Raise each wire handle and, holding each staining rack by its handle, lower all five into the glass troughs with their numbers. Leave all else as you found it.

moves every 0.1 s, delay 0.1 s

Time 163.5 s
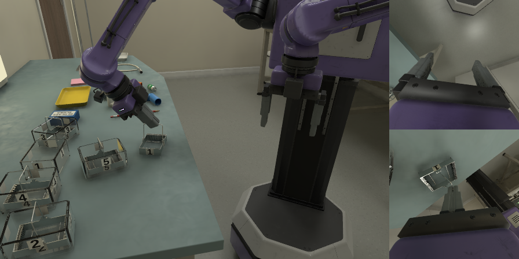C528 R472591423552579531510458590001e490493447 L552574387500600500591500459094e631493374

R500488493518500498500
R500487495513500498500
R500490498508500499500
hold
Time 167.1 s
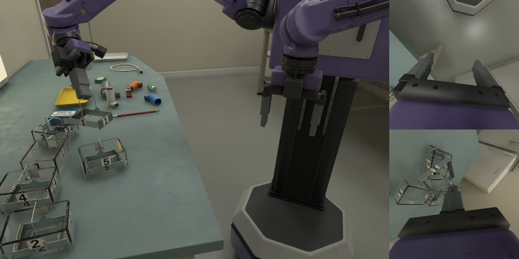C528 R432564404532569435574439471001e484486468 L552574387500600500591500459094e631493374

R476502492500526500500
R476502492500526501500
R476503492500526501500
R477504492500526500500
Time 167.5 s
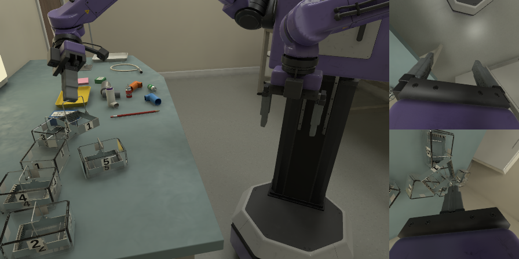C528 R425565402512569429563439452001e486484466 L552575387500600500591500459094e631493374

R477505493500526500500
R477506493500526500500
R477507493500526500500
R478508493500526500500e507499484
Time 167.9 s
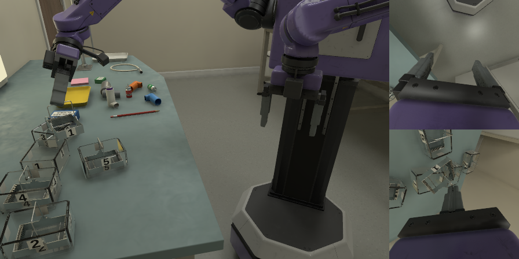C528 R417567399492569428547439436001e487483464 L552575387500600500591500459094e631493374

R479509492500526500500
R479511492500526500500
R480511493500526500500
R482511494500523500500
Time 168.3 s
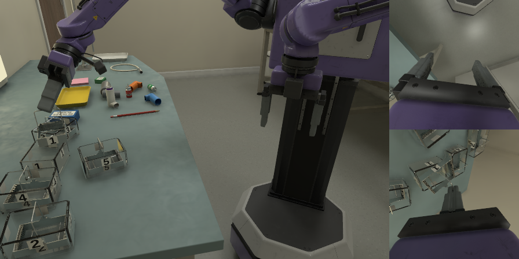C528 R410570397472569434527439425001e489483458 L552574387500600500591500459094e631493374

R485510495500520501500
R489509496500515501500
R493507497500512500500
hold
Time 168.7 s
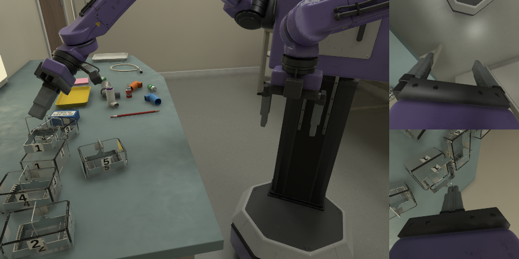C528 R406573396460569440512439422001e490485455 L552574387500600500591500459094e631493374

hold
hold
hold
R499505500503500500500
